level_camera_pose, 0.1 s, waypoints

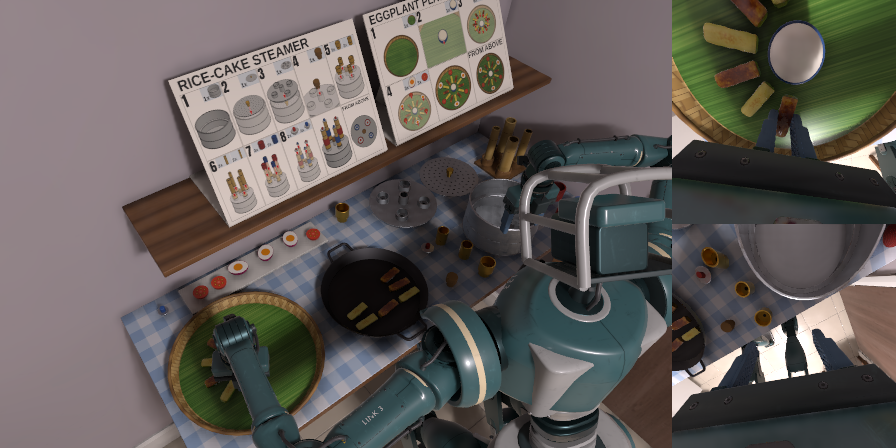R 454 903 829, 0 100 0, 95 0 32, 76. L -189 1043 480, 0 100 1, 99 0 11, 19. Base. Camera 1090, 0 74 67, 100 0 0
R614726457500600500595500532076 L453761370500600501599500511019 B500500500

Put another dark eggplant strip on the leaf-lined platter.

R613725457500600500595500533076 L452762368500600501599500511016
